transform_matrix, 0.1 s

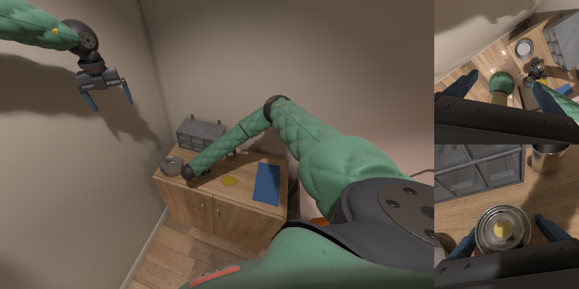R 720 -220 29, 50 -50 -71, -70 -71 0, 110. L 779 82 525, 0 0 -100, 0 -100 0, 110. Camera 140 -36 845, 63 -31 -71, -44 -90 0
right matrix: 0.502 -0.704 0.503 0.720 -0.497 -0.710 -0.498 -0.220 0.708 0.000 -0.706 0.029; gripper: 0.110
left matrix: 1.000 0.001 0.000 0.779 0.001 -1.000 0.001 0.082 0.000 -0.001 -1.000 0.525; gripper: 0.110

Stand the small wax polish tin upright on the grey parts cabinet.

right matrix: 0.502 -0.704 0.503 0.721 -0.498 -0.710 -0.498 -0.220 0.707 0.000 -0.707 0.029; gripper: 0.070
left matrix: 1.000 0.001 0.001 0.779 0.001 -1.000 0.001 0.081 0.001 -0.001 -1.000 0.525
